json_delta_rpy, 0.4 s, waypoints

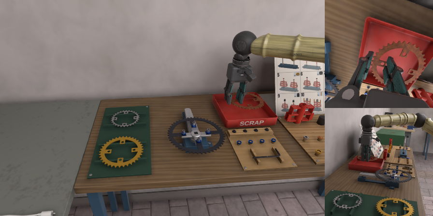R 832 -259 75, 0 2 -100, -18 -98 -2, 38. Camera 119 229 558, 81 -20 -55, -25 -97 -2

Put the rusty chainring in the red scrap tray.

{"arm": {"position": {"x": -0.2, "y": 0.8, "z": -4.1}, "rotation": {"roll": -0.2, "pitch": -0.1, "yaw": 0.0}, "grip": 0.26}}
